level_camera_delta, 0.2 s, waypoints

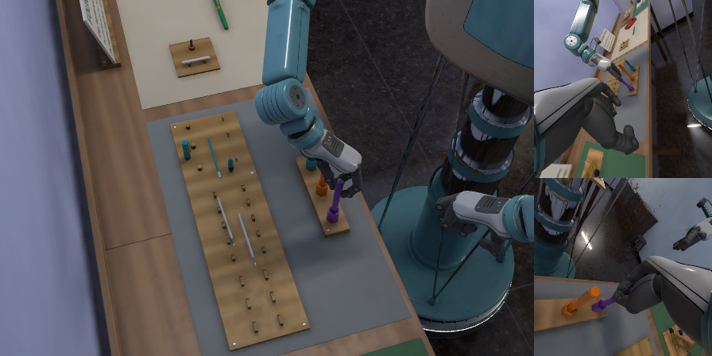R 133 977 669, 3 100 -4, 93 -4 -38, 0, tips 11 42 121, 20 42 121, 4 62 128. L 321 892 508, 0 100 0, 78 0 -62, 29, tips 16 -17 107, 16 -77 108, 6 -44 75. Base. Camera 1097, 0 82 57, 100 0 0

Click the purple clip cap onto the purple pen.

R498477501501500500500t506512496i500498499m500484493 L500501499500500500501t500501500i500500500m500500499 B500500500
